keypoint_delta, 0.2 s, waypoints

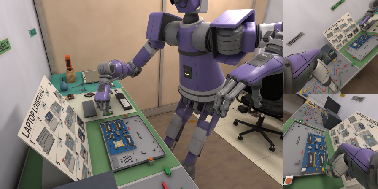R -185 449 749, 2 100 -1, -18 0 -98, 10, tips 15 29 124, 16 61 126, 7 45 63, -10 43 56. L 244 212 380, 0 100 0, 98 0 19, 96, tips 15 12 123, 21 -106 124, 4 -106 125, -13 -107 122. Base. Camera 528, 0 43 90, 100 1 0

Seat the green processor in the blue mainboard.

R514501470502500489498500510t501514496i502487496m500500500r500500500 L500500500
